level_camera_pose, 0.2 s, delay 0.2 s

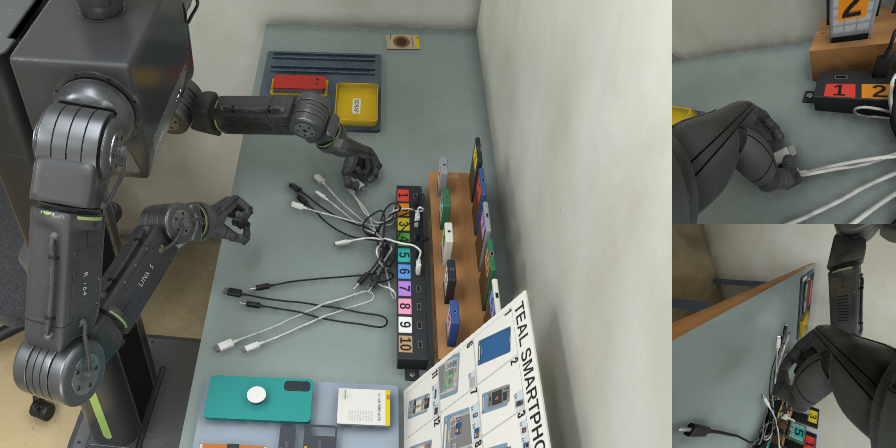R -148 1043 1013, 75 67 2, -3 0 100, 0, tips 14 33 90, 16 42 91, 5 37 57, -8 35 50, -18 33 46. L 61 1104 1208, 13 93 -34, -78 -12 -61, 13, tips 14 -22 90, 14 -57 92, 5 -37 62, -8 -34 55, -18 -33 50. Base. Camera 1109, 0 71 71, 100 0 0
R463761503575567502497500600000t500500500i500500500m500500500r500500500l500500500 L515776552513593466422488439013t500500500i500500500m500500500r500500500l500500500 B500500500

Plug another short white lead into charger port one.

Rt500501499i501498498m500500499 L514776554514593465423488438013i500500501l500500499
